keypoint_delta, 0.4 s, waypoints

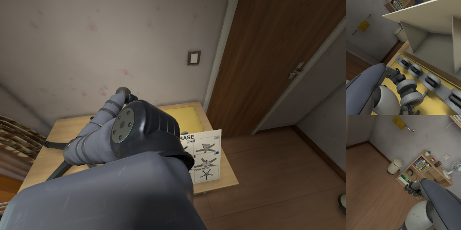R 490 238 -245, 0 100 0, 95 0 32, 96, tips 15 -12 123, 21 106 124, 4 106 125, -13 107 122, -28 104 102. L -133 594 475, 6 100 1, -98 6 17, 40, tips 15 -18 124, 24 -73 125, 6 -73 126, -10 -43 56, -22 -42 51. Base. Head 72 48. Camera 770, 0 74 67, 100 0 0

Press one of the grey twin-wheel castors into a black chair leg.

R500500500 L391503513507497476478502510t503466490i498517496m499516494r500500500l500500500 B500500500
